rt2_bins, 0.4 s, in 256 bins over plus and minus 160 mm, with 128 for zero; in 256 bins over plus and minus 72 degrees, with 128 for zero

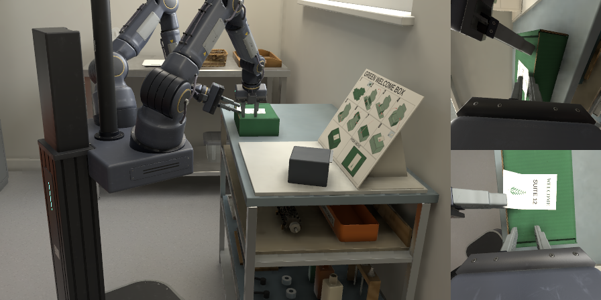R 542 35 82, 22 31 -92, 86 -51 3, 36. L 537 114 89, 79 -48 -38, -32 20 -93, 12. Base. Camera -540 -1325 554, 55 77 -34, 82 -58 2

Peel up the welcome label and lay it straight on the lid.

0 128 128 128 128 128 128 172 133 124 128 128 128 128 228 128 128 128
